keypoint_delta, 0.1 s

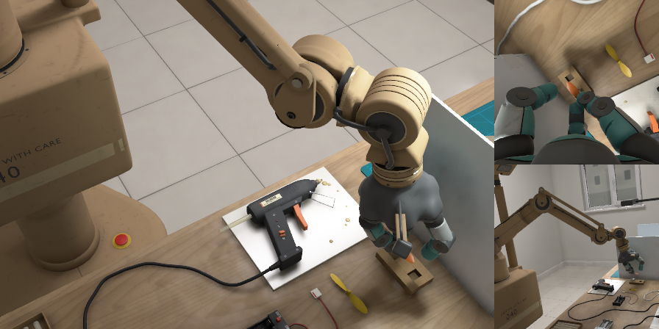R 212 641 412, 22 96 -16, -76 27 60, 21, tips 0 -40 120, 10 6 119, -10 6 119. Camera 1473, 0 76 65, 100 0 0

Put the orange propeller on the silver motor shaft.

R508501507502500508507498500t500500500i498499499m501499499
